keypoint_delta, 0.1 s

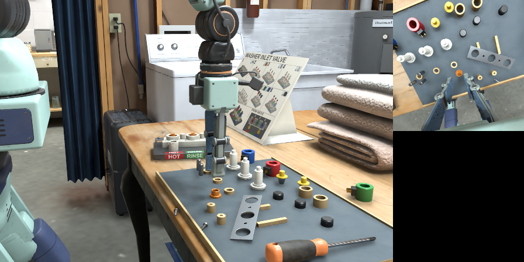R 37 270 772, -1 100 0, 28 0 -96, 30. Camera 1112, 0 25 97, 100 0 0

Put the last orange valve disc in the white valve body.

R501515498500500498500500498
